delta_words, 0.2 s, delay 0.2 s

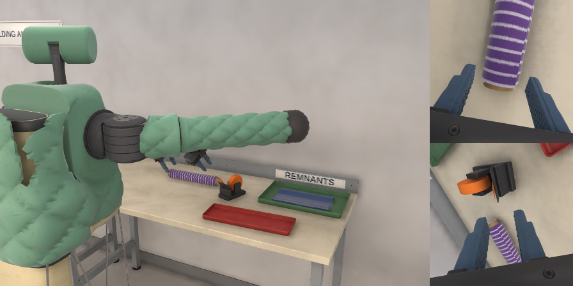R -42 602 1688, 43 81 41, -57 59 -56, 30. L -244 735 2044, 43 90 12, -46 33 -82, 59. Base. Camera 799, 0 28 96, 100 1 0

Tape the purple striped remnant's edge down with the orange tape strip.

R right 18 down 33 away 20 tipaway 1 cw 1 tipright 1 L right 11 down 31 away 7 tipaway 1 tipright 3 B500500501
